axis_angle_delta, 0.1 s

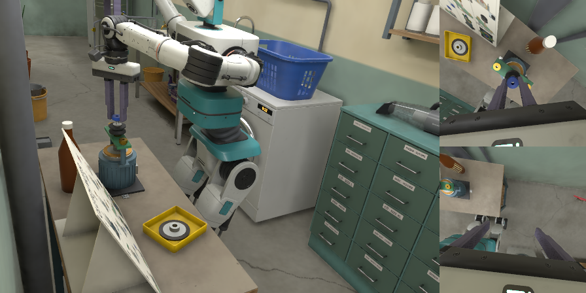R 340 -278 1206, 0 0 -100, 0 -100 0, 128. L 434 154 1008, 0 1 -100, 70 -71 -1, 30. Base. Camera 699 1192 1432, -47 -77 -43, -87 48 11

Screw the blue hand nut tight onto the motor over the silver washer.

right position: 0.0 0.0 0.0
left position: 0.0 0.0 -0.6; gripper: 0.0
